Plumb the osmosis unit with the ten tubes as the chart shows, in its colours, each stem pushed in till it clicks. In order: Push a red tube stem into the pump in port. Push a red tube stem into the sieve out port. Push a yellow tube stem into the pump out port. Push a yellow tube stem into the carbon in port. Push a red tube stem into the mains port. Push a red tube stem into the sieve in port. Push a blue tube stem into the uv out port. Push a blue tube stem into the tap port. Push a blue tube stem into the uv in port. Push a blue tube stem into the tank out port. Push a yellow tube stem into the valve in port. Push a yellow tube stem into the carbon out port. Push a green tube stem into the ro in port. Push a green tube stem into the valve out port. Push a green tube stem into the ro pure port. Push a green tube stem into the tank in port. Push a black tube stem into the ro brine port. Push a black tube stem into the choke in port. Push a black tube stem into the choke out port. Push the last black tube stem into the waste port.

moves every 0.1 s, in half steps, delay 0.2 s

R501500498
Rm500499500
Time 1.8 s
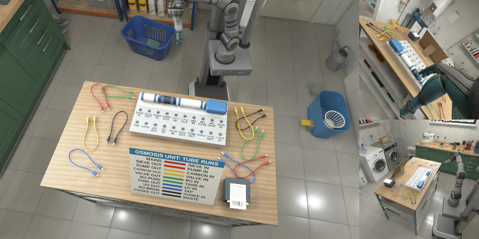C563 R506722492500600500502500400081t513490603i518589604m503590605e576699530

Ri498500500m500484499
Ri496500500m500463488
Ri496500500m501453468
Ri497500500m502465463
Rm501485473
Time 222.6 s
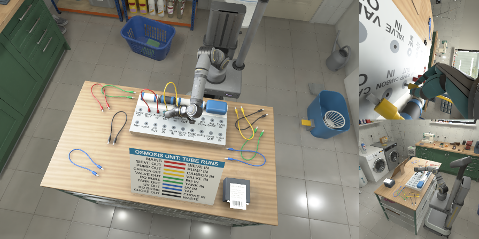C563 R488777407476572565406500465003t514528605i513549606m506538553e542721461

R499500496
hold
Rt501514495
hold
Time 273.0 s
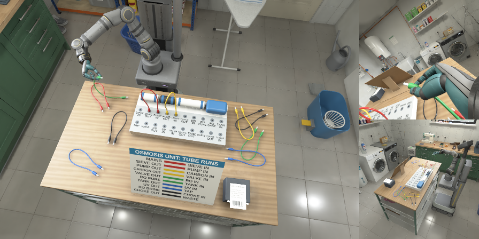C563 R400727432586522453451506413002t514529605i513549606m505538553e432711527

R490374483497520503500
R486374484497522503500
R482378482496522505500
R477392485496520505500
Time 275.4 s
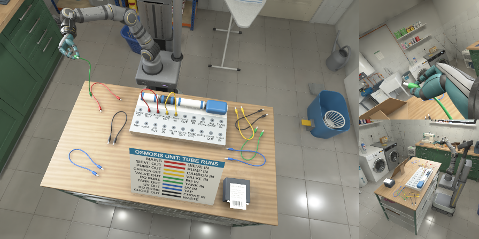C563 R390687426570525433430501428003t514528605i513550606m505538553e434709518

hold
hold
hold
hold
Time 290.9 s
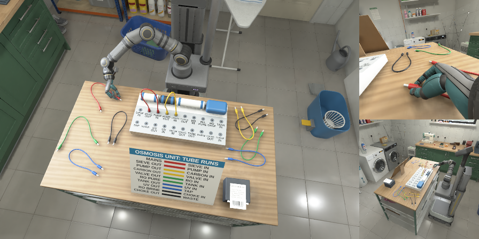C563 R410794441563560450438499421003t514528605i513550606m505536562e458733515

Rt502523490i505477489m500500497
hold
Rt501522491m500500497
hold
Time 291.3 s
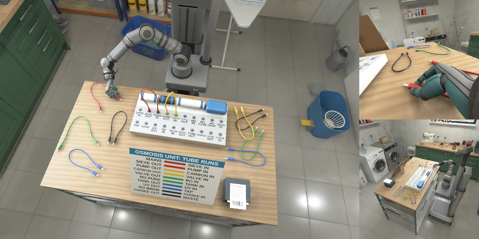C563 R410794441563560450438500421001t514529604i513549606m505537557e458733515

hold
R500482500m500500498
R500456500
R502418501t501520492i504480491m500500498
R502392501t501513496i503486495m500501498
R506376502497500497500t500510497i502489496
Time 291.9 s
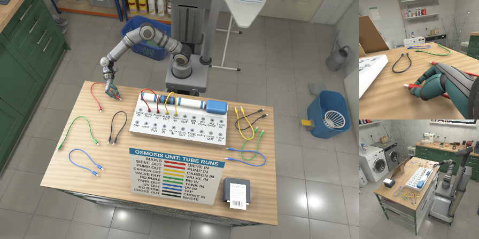C563 R410790441563560451438500421001t513529604i513549606m506537555e460730515

R506372502491500493500
R504372501480502484500t501513496i501488496
R500374500469504477500t502515495i502485495
R499374498464506473500t502517493i503483493
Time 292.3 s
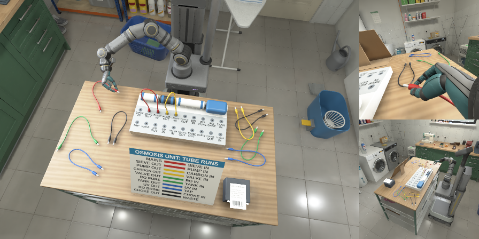C563 R411768442564557449438499422003t513528605i514549606m506538553e466723515

R497374495465506476500t503519493i504481492
R496372493469506479500t503521491i504479490
R496372491474506482500t503523490i505477489
R496372491477506485500e506494500
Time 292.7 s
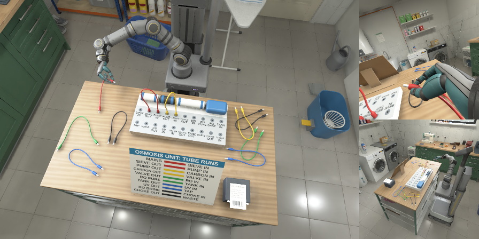C563 R411745441569536437435493424002t513528604i513549606m506538553e468722516

R497372489483506487500e505494495
R498370487487508488500e505494491
R499370481491508489500
R506372473494510492500
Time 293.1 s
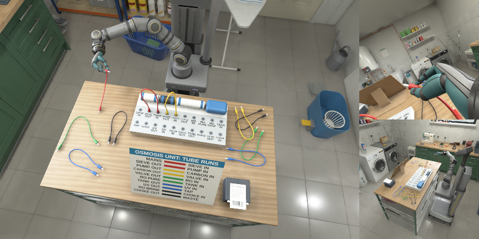C563 R410722440569522431431490428002t513529604i513549606m506538553e469720515

R512376464498510493500
R525386449502512494500
R538402432504512495500
R552434413507514496500
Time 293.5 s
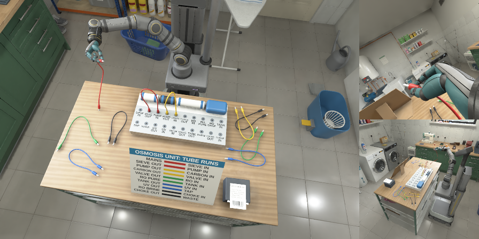C563 R411700435566517427427492432002t513529604i513549606m506538553e470719509

R559466396507514496500
R551496386509514496500t503520492i504481491
R537520386511512497500t503522491i504479490
R520558416509510498500t503523490i504478490
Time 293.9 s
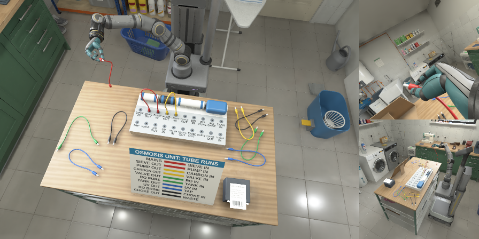C563 R420689420561518423422497438002t513529604i513549606m506538553e477714503

R509596453
R502624484504502501500
R501628496507500504500
R501610498523500515500
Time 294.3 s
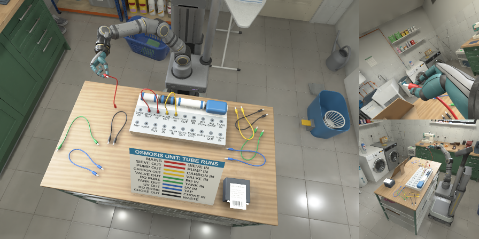C563 R423700406557521421419500442002t514529604i514549606m506538553e481712502

R502588499538500527500
R505572497550500537500
R508568494556500539500
R513568491556500539500
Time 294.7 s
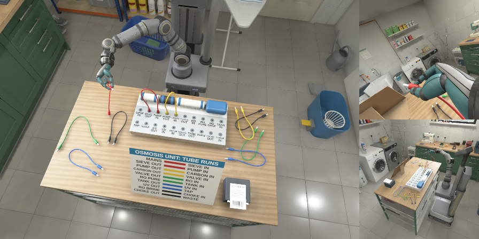C563 R423719406554537425419500442002t514529604i514549606m506538553e483711502

R518566487556500539500
R528564483556500539500
R535560481556500539500
R544556477556500539500
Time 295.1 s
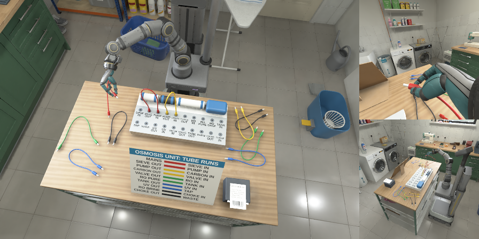C563 R425733405541571443419500442002t514529604i514549606m506538553e487709498

R549552474556500539500
R556548472555500541500
R561544469555500541500
R565538469553500540500
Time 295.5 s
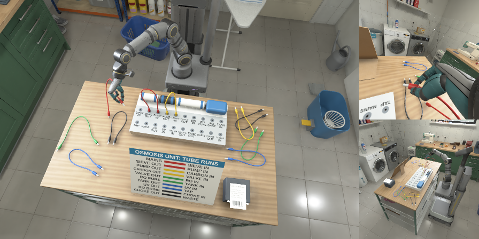C563 R433744402522593471419501442002t514529604i514549606m506538553e492708492

R566536467554500538500
R564536466556500539500
R564538466556500539500
R563544468555500541500
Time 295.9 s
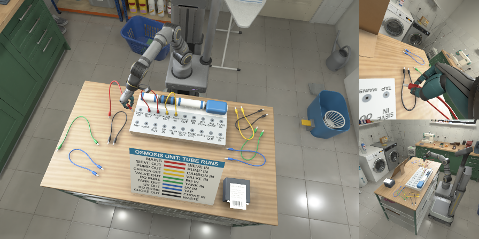C563 R443751398499600503419501442002t514529604i514549606m506538553e495710484

R561548469553500540500
R554556472554500538500
R547562474552500538500
R537566481543500531500t504522490e514554429
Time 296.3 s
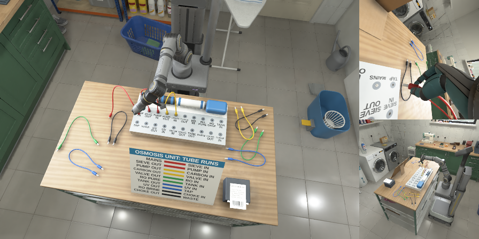C563 R453758393475590535419500442002t514529604i514549606m506538553e497717470

R526566489531500523500
R512560495518500511500t503516494i502483493
R502550499t502510497i501488496m500500499
R498532499
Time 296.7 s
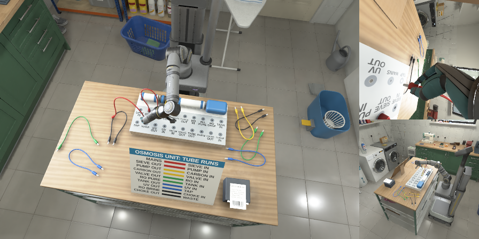C563 R459769391460573555419500442001t514530604i514549606m506538553e500725459

hold
hold
hold
hold
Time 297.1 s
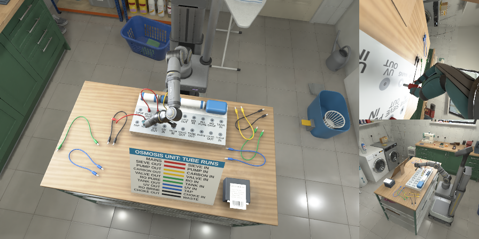C563 R459775391460572557419500442003t515528604i513549606m506538552e500726458

hold
R499498502
hold
hold
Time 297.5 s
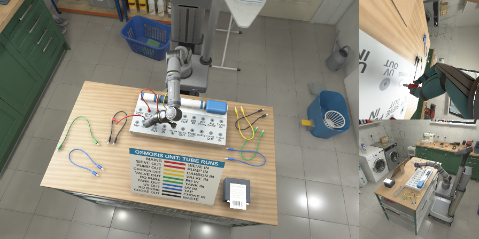C563 R459775391460572557419501442003t515528604i513549606m506538552e500726458

R498500501
hold
hold
hold
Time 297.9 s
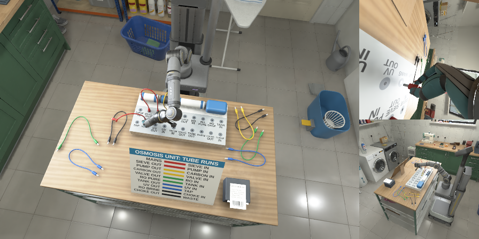C563 R459775391460572557419501442003t515528604i513549606m506538552e499726459

hold
hold
hold
R501500496
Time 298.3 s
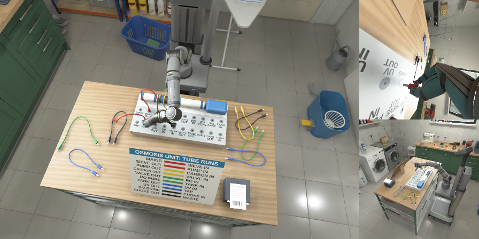C563 R459775391460572557419501442003t515528604i513549606m506538552e499726459

R502502492
R500502492
R499504496
R498504499
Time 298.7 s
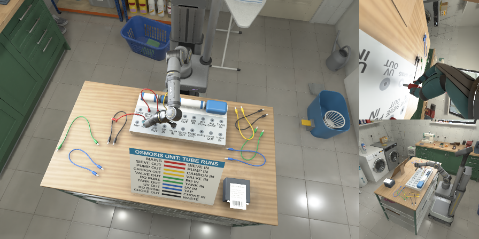C563 R460775390460572557419501442003t515528604i513549606m506538552e500727458

R498504501
R498506501
R498508501
R498508501
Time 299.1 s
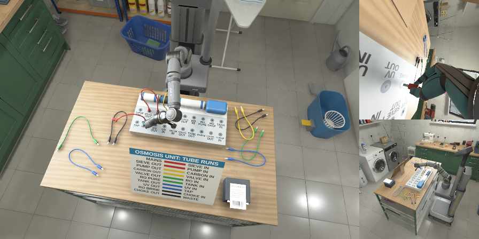C563 R459776390460572557419501442003t515528604i513549606m506538552e500727458

R498508501
Rt500511497
hold
R503500497
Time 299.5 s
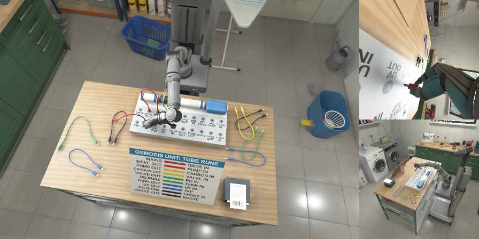C563 R459777390460572557419501442003t515528604i513549606m506538552e499727458

R505500495
R504502499
R500500508
R495500511
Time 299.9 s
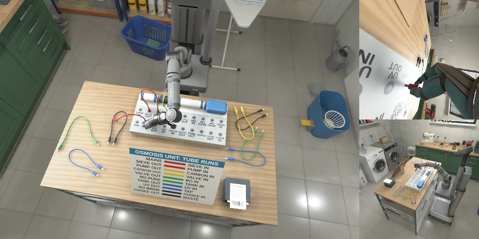C563 R460777390460572557419501442003t514528605i513549606m506538552e500727457

R491500508
R495502503
R501502498
hold
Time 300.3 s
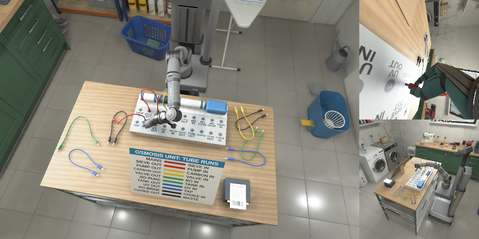C563 R459778391460572557419500442003t514528605i513549606m506538552e499726458

Rt501512496
hold
Rt501515495i502485494m500500501
Rt502517494i503483493
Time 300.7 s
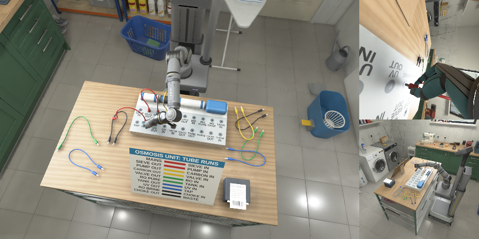C563 R459778391460572557419500442003t514528605i513550606m506538552e499727458

R498500499t501514495i503485494
Rt501511496i502489496
Rt501513495i502486495
R500500500t501511497i501488496
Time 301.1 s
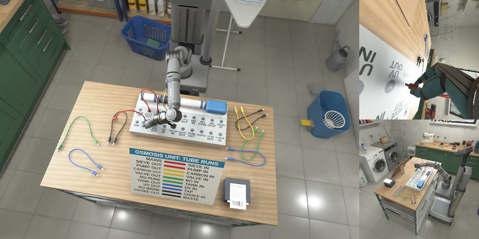C563 R459778391460572557419500442002t514529604i514549606m506538553e499727458

hold
hold
hold
hold
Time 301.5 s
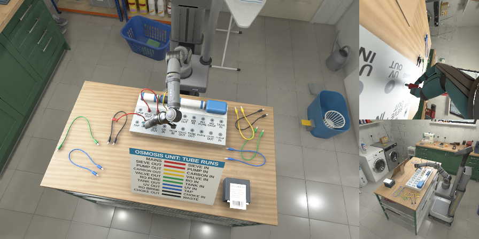C563 R459778390460572557419501442002t514529605i513550606m506538553e499727458

hold
hold
hold
R498500501491500493500
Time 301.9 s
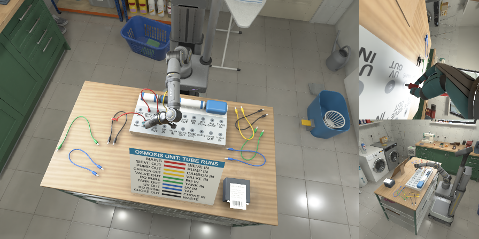C563 R459778390460572557419501442002t514529605i513550606m506538553e499727458

R497502503482500489500t501513495i502486495
R499504504482500489500t501514495i502485495
R499506504i503485494
R499510502t502514495i503483494
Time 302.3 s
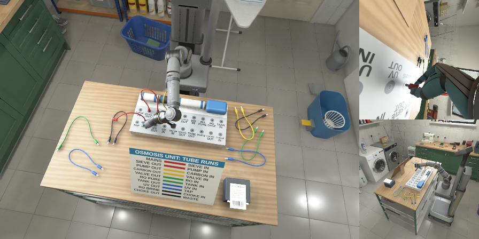C563 R459778391463577552419500442002t513529604i513550606m506538553e499724461

R498514501t503517493i504480491
R498518501t503520492i504478490
R498518501t504523490i505475488
R499518502t504526488i505474487
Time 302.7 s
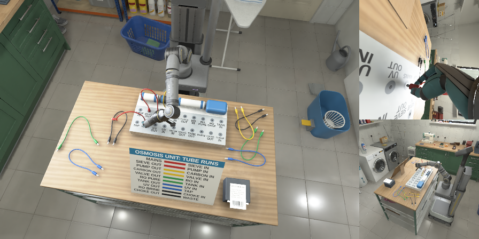C563 R459779391464579550419500442002t513529604i513550606m506538553e498724461

R501522502t505528486i506471484
R501524504
R500526506
R498528506t504526487
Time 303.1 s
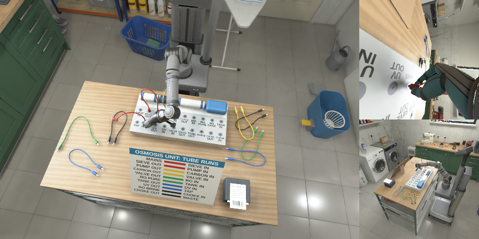C563 R459780391464579550419499442001t512530604i513550606m506538553e498724461

R496526505
hold
R495522505
R495520505
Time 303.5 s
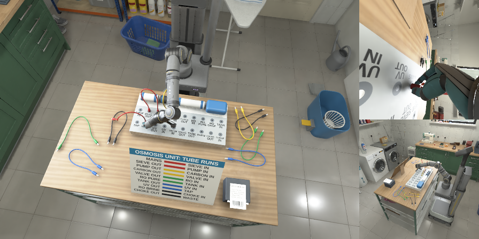C563 R460782391463579549419499442000t511531603i513551606m506538553e499724461

R495518505
R495512503
R495506503
hold
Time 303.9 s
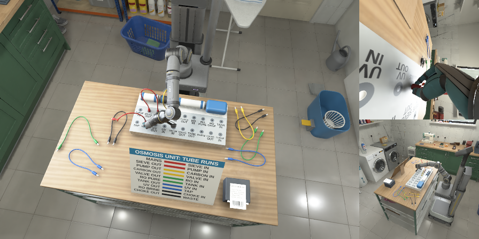C563 R460782391463579550419499442000t510532603i513551606m506538553e499724460

hold
R495508503
hold
hold
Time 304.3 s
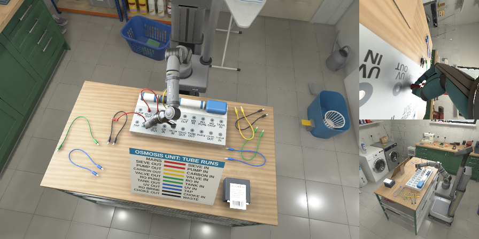C563 R460782391464579550419499442000t511531603i513551606m506538553e499724461

Rt504520492i505476490
Rt501507498i501491498
Rt500499500i500501500
Rt500499500
Rt501498500i500501500
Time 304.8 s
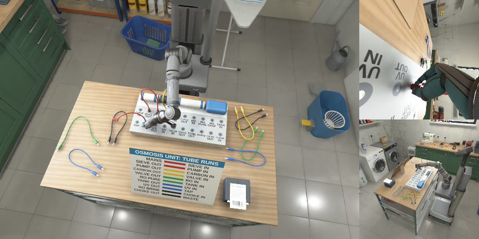C563 R460782391464579550419500442002t510530604i513551606m506538553e498724460

Rt501498500i500502500
Rt501495500i500506499m500500501
Rt501490501i500510499m500500503
Rt501492501i500510499m500500504
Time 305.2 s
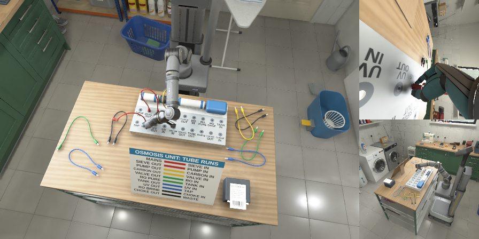C563 R459783391464579550419500442005t511527604i513553606m506538553e498724461

Rt501495500i500508499m500500505
Rt501498500m500500505
Ri500501500m500499504
R500498500i500497501m500499503
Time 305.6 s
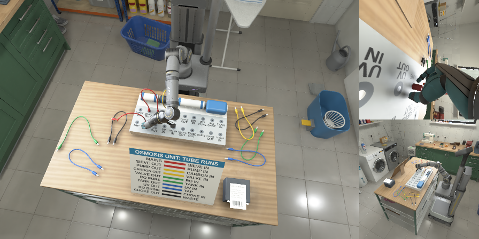C563 R459783391464579550419500442019t512519604i513563605m506537558e498724461

R501488496i500496501
R505476491t501500500
R508458488497500497500
R510444486493500496500
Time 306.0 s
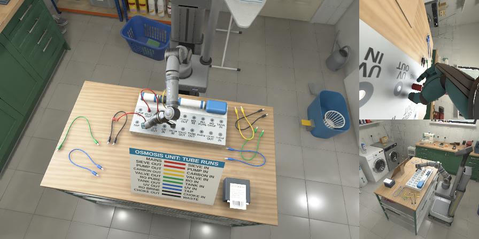C563 R459782391464579550419500442018t512518604i513561605m506536562e499724460

R509420490477500487500
R507400496462500481500
R505386504449500473500e491444574
R507382506448498471500e496446580
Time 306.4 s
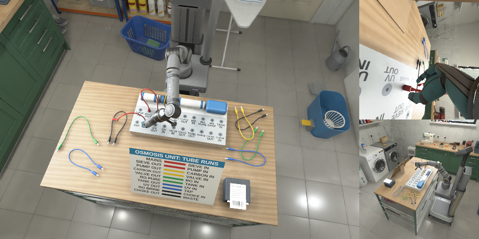C563 R461771388468584544419499442017t513519604i513561605m506536562e499720464

R515384504447498468500e501452577
R529386502449496469500
R544394498449496467500
R555402495452494465500
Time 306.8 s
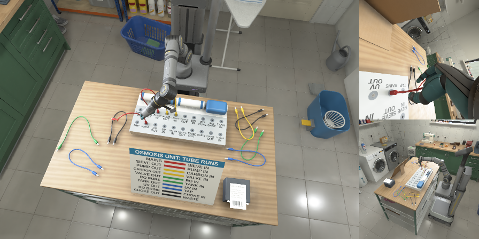C563 R464751388484598514419495442017t513519604i513561605m506536562e499711478

R565412489453494462500
R570418487453494460500
R574424481453496460500
R571428477455496460500
